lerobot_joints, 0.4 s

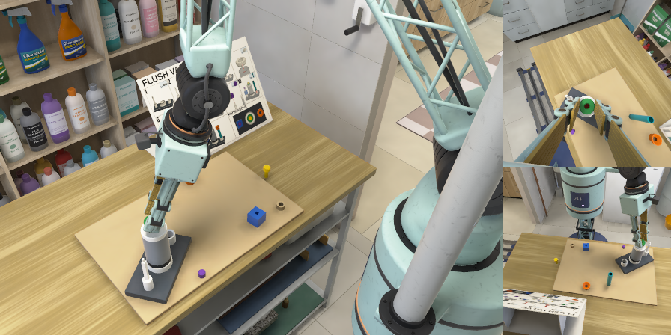R joints -34 33 142 152 16 7, 496 367 202, 20 29 -94, 82 -57 0, 38. Torso joints 284. Camera -122 676 946, 53 -52 -67, -68 -74 3
{"j1.pos": -34.0, "j2.pos": 33.0, "j3.pos": 141.6, "j4.pos": 151.6, "j5.pos": 15.8, "j6.pos": 7.3, "grip.pos": 21, "t1.pos": 283.8}

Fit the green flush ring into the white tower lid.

{"j1.pos": -34.0, "j2.pos": 34.8, "j3.pos": 141.7, "j4.pos": 154.6, "j5.pos": 17.4, "j6.pos": 4.1, "grip.pos": 0, "t1.pos": 283.8}
